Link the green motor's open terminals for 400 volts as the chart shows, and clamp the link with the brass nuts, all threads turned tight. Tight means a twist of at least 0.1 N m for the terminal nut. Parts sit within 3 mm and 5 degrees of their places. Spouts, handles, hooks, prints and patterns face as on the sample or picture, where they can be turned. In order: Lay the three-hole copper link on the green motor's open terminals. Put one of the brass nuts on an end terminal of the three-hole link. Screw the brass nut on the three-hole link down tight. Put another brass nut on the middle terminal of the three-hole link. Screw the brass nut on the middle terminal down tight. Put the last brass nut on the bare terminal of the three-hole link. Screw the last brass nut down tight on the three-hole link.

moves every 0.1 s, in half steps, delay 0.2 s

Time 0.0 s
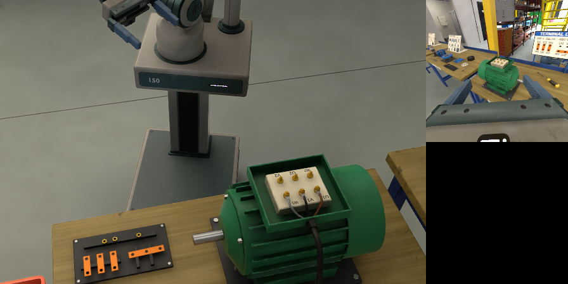C547 R469672485574525437435500424110e477608573

hold
R498506492
R497518478
R495536456505504503500
R493554436509508506500
R492566420512512508500
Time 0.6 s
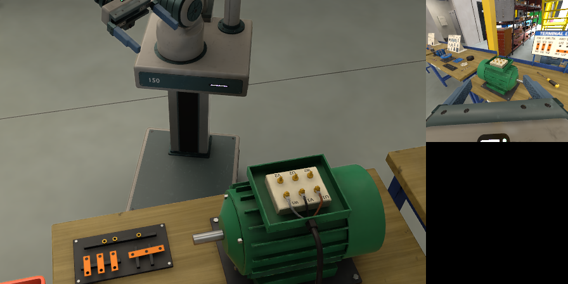C547 R468674483573526437435500424110e475608571

R492576412516516509488
R491580408519518512500
R491582408519518514500
R489582408517520513500
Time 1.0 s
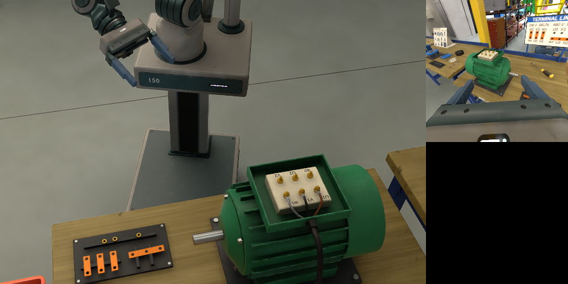C547 R467688466566536434429503430098e467608559

R488584411517520513500
R490586414519520512500
R490586414519518512500
R491588416519518512500
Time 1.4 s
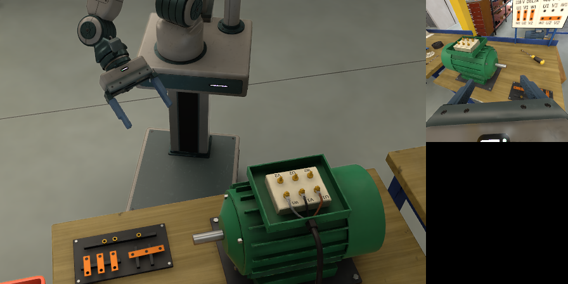C547 R465705448554550432420505440098e461611544

R489590418519518514500
R490592420519520514500
R490594422517520513500
R491596428517520513500
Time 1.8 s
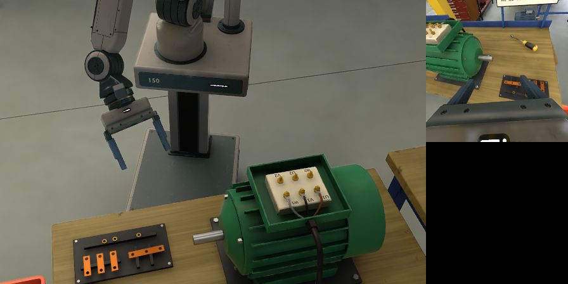C547 R463723432541563434413505450098e457618527

R492598432517518513500
R493602438519518512500
R492606442519518512500
R493604455515516511500
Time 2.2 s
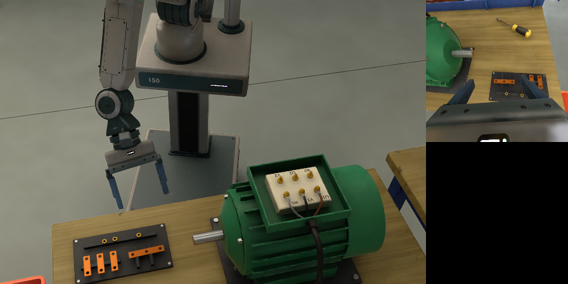C547 R462742417527574439407503462098e457629509

R495598466510512508500
R496580480505508505500
R498556488
R497530496
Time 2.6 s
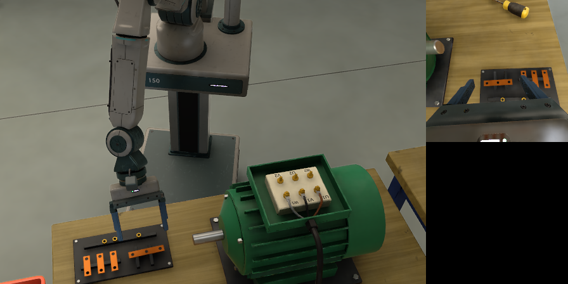C547 R461763409517581444404501472098e458644494

hold
hold
hold
R502502500
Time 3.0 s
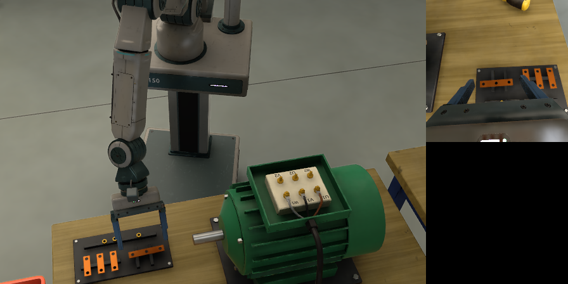C547 R461769408516582444404500473098e459649490

R504514497
R507528494
R507534492
R505534495
R502530498500502500500
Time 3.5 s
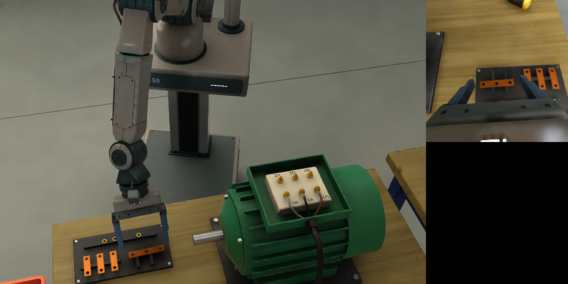C547 R462772408516582445404500473098e460651488

R502526500
R500516500
hold
hold
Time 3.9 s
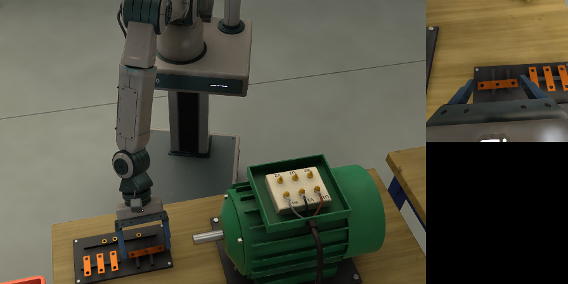C547 R462778407515582445404500473098e462656485

R500498500500500500460
R500498500500500500460
R500500500500500500460
R500500500500500500490
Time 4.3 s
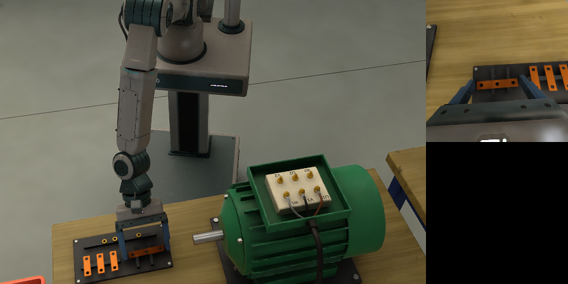C547 R462779407515582445404500473088e462657485

R500498500500500500490
R500484500500500500490
R500466500
R500446500
R502430502
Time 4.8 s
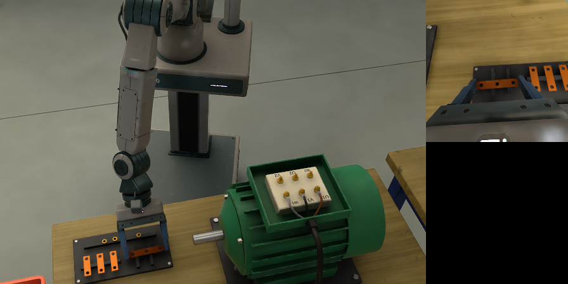C547 R462778407515582445404500473087e462656485

R507412503
R513396503
R519390504502500500500
R530392506
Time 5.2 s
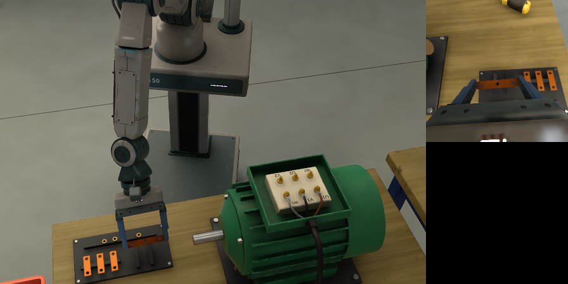C547 R463764407515582444404500473087e458646492

R540396508
R547398509500502502500
R557404511
R568412512
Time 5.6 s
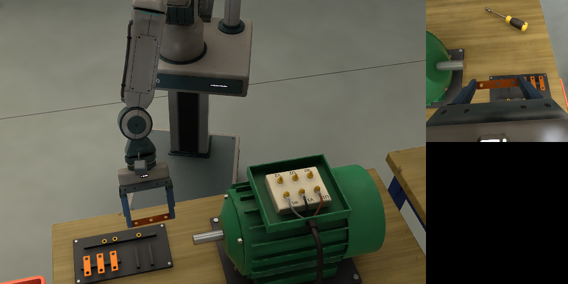C547 R468742408516582445404500473087e470633502

R579422514500502500500
R585430515
R595440515500502500500
R599450514
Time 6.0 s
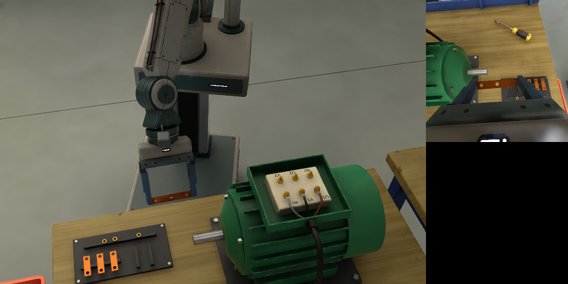C547 R482724411515582444403500474087e484625513

R604460517
R606466519500502500500
R608474518
R610480518
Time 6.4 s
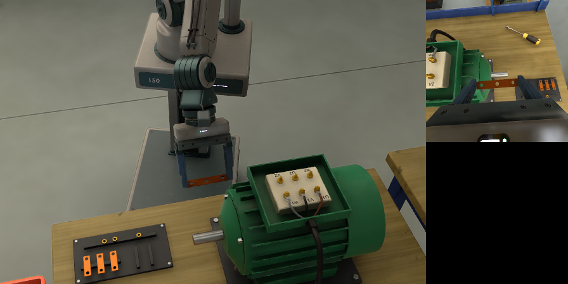C547 R502713414515582444403500475087e496622522

R610488518
R608492520
R602498520e577526529
R591498516e582532530
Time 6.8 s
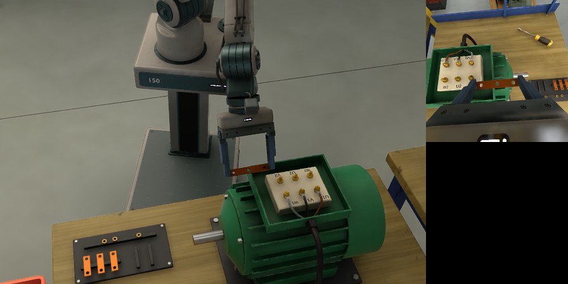C547 R524709418514582444403500475087e509623529

R570500512e568530525
R542500508e544522517
R519500502e522512510
R506500501e509504504
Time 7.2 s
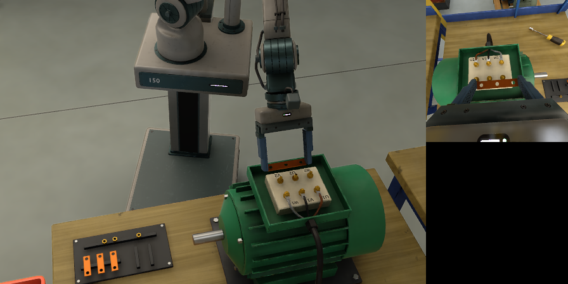C547 R542709422514582445403500475087e524628535

hold
hold
hold
R501502496500502500500
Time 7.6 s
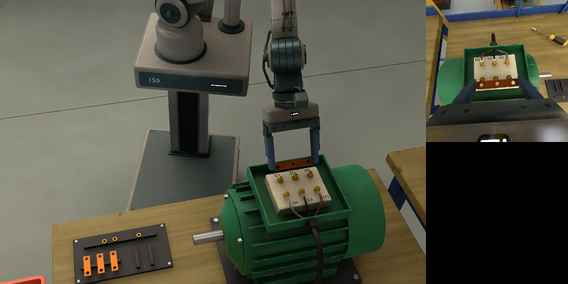C547 R545709422514582445403500475087e527630536

R505504493
R504504491
R504504491
R504502491
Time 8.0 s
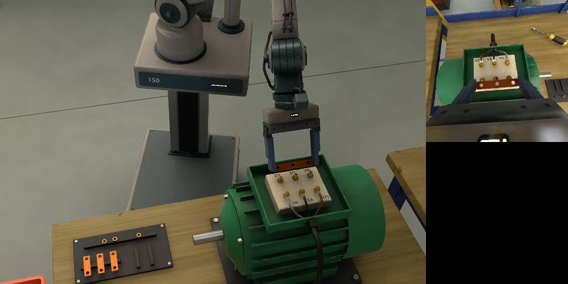C547 R545709421514582444403500476087e528631535

R506504491
R504506491
R503506493
R503506495
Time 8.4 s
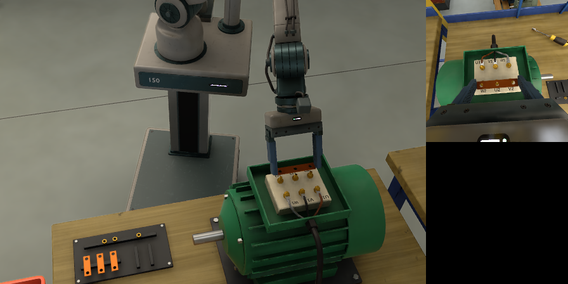C547 R546710419514582444403500476087e529632534

R502508498
R500512498
R500512500
R500512500
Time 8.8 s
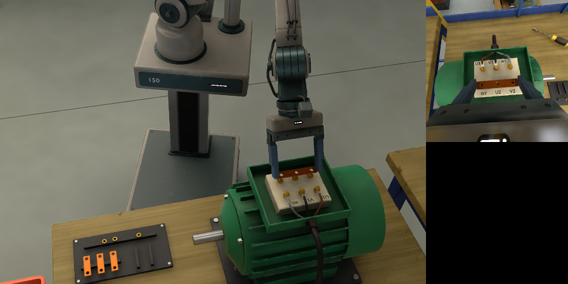C547 R547712418514582444403500476087e529633532

R500510500
R498512500
R498510500
hold
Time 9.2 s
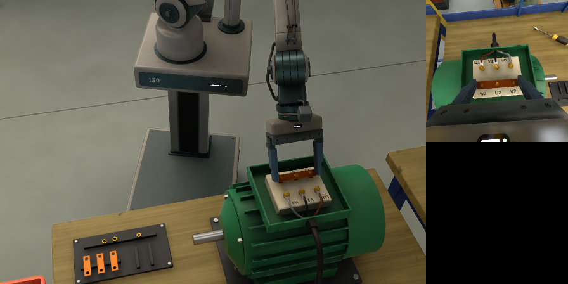C547 R547714418514582444403500476087e530634532

R500502500
hold
hold
R500502502500502500513
hold
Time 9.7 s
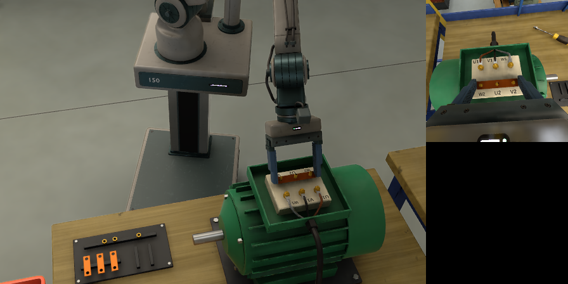C547 R547715418514582444403500476087e529634531

R500500500
hold
R500490498
R500476500
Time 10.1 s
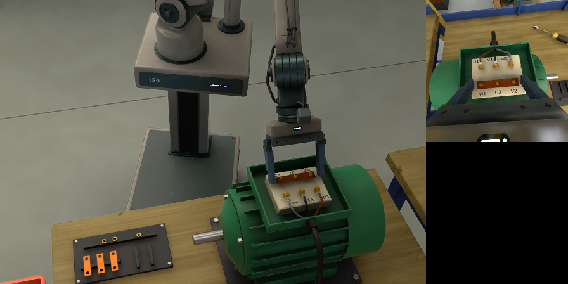C547 R547716418514582444403500477100e530634532

R494460501
R482446502
R457450501500498500494
R425468501500498498500
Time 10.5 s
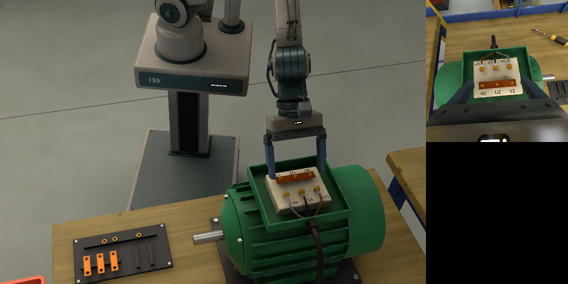C547 R546710418514582444403500477100e529633533

R400490500499500496495
R390502500499500496500
R390508502500500498494
R390512502498502500500
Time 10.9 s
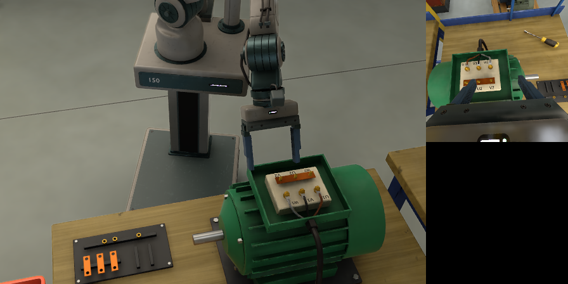C547 R530705418515581444403502476089e520627533

R390516502497502505494
R390522502498504509500
R390530502498504511493
R394536502498504511500
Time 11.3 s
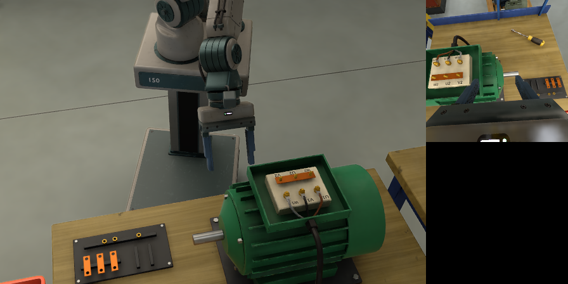C547 R508707419513581442403500477077e507621531

R396544503498504511493
R400552502500504510500
R405560503506504511492
R411570502514504509500
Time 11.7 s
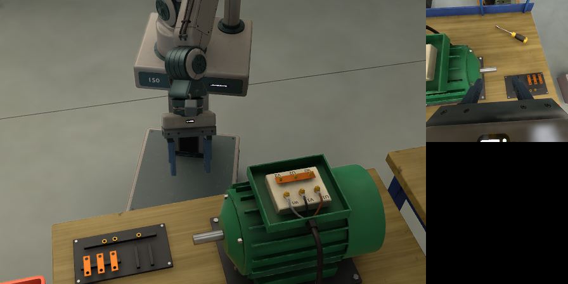C547 R487715419505580441402492480063e499620526

R423574502522504508494
R435574501532504506500
R446574503538502504494
R454574503539502502500
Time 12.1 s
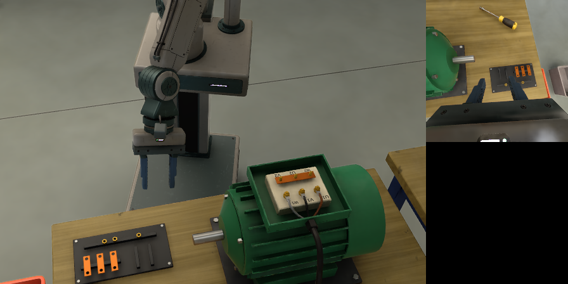C547 R469729419499587450402488482049e495625516

R460576502539502500495
R468580503538502498500
R474586501536500499487
R478594501534500497500
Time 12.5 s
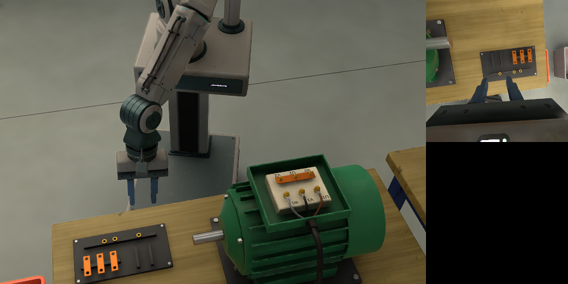C547 R461745419498597476402493480038e498639500

R482594502528502498500
R488590500518502498500
R494574501508500498500
R498552500
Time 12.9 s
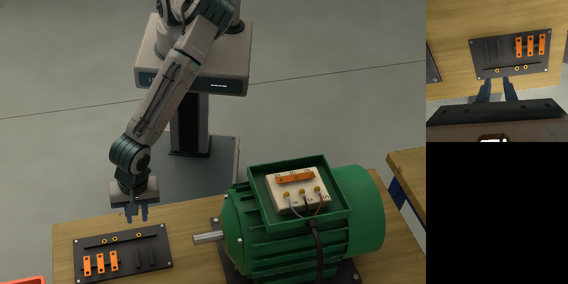C547 R456764419499600498402499480025e495658486

R500530500
hold
R500502500500500500500
hold
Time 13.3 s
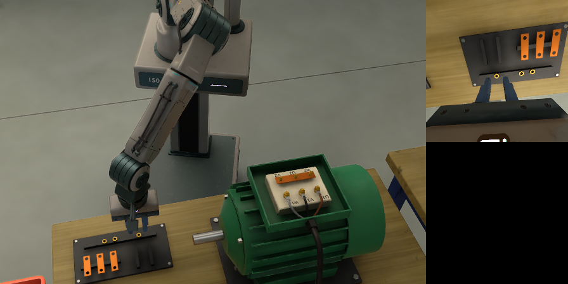C547 R456773420500600500402500480025e493666482

hold
R500506498
R502514498500502500500
R502522498
R502524498500502500500
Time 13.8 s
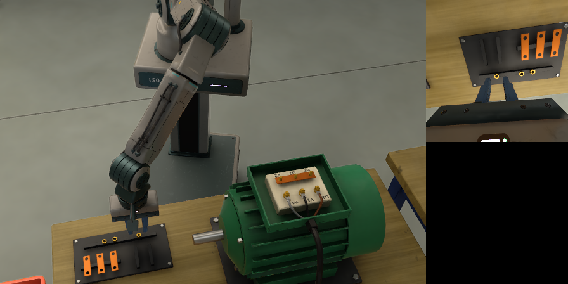C547 R456774419500600500402500480025e493666481

R500522500500502500500
R500516500
R500508500
hold
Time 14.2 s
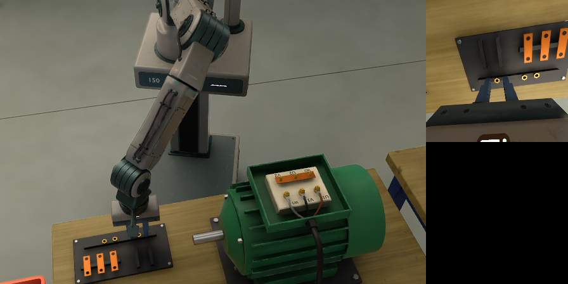C547 R456778419500600500402500481025e493669480

hold
R500500500500500500475
hold
hold
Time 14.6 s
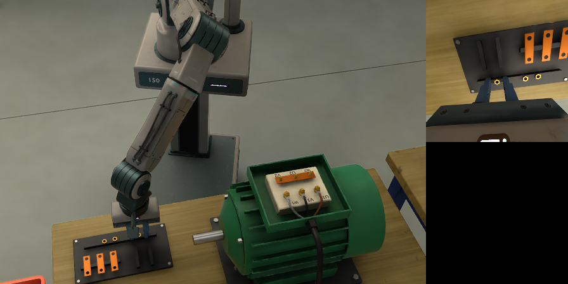C547 R456779419500600500402500481025e493670480

hold
R500492500
R500476500
R500452500498500500500
R500432500496498501500
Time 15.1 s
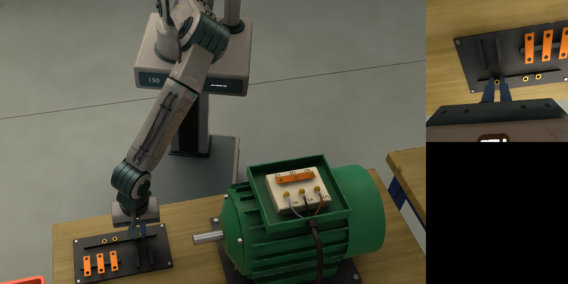C547 R456779419500600500402500481010e493670480

R504416501488496502500
R508402500478492503500
R515400501470486504500e517406562
R516406501466484505500e512408569
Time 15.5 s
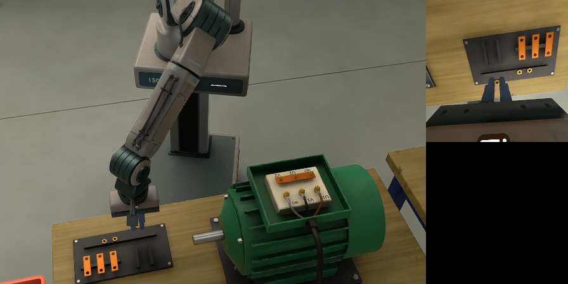C547 R456767419499600496402499480010e494661484

R522416499464482505500e504414571
R526420499464482505500e495416573
R531422500465482507500e487422574
R538424498465484507500
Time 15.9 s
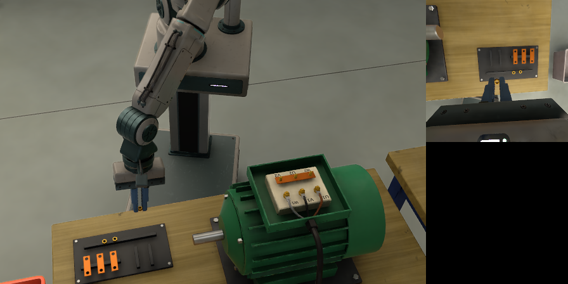C547 R460747419498596473405490471010e496642498

R549422500464482505500
R561416500468480505500
R574416501478478504500
R588422502489476504500
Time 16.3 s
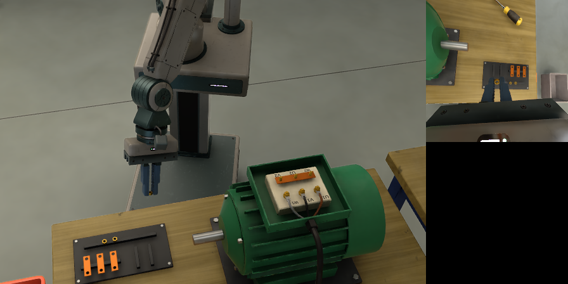C547 R468732419498586450410477464010e492627513

R598432502496476503500
R604440501500476502500
R607452502507476503500
R611462501515478505500
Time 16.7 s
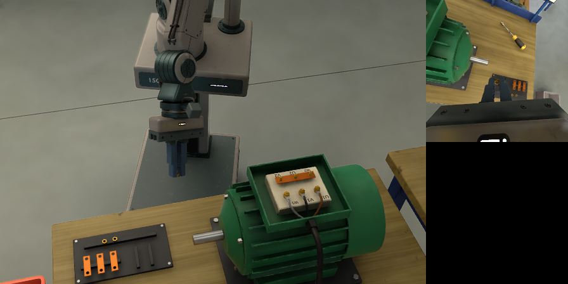C547 R484716420504581441417470453010e494619526

R606470500524478507500
R598480500530480508500
R588486502535482509500
R584490503535484511500
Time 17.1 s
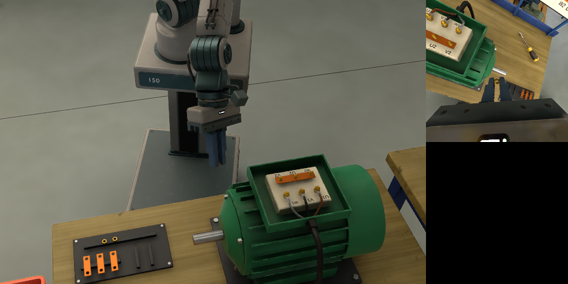C547 R507707420511586450427473437010e504621529

R586494502535482513500
R586498502533482513500
R590500502533484513500
R599502504533484512500
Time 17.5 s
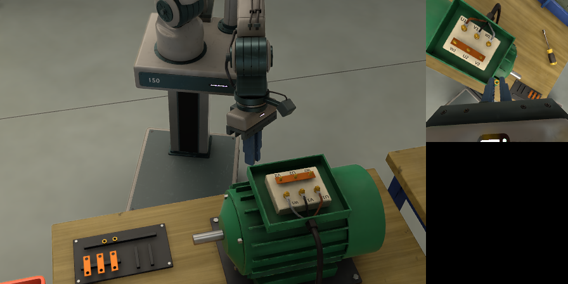C547 R525705421509596474438485423010e514630522

R601510504527488511500
R595520503518492507500
R572526503509496504500
R543528501
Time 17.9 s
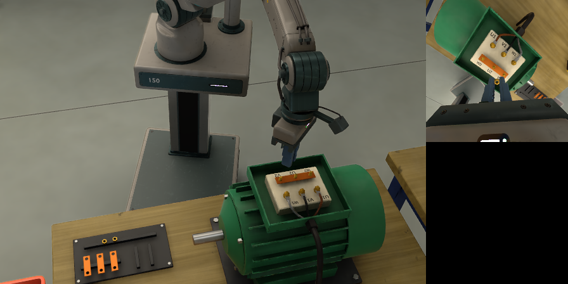C547 R544705421502600496448497415010e522645509

R518524500
hold
hold
R500498500
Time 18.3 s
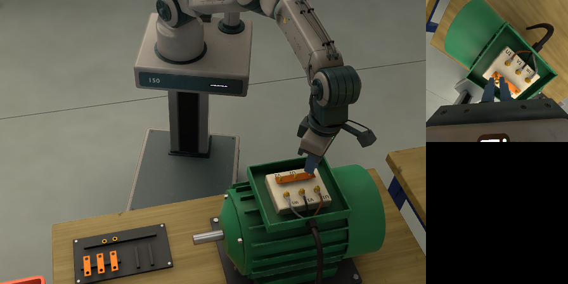C547 R555711422499600500449500414010e525654504

hold
R500502500
R500506500
R500510500
R500512500
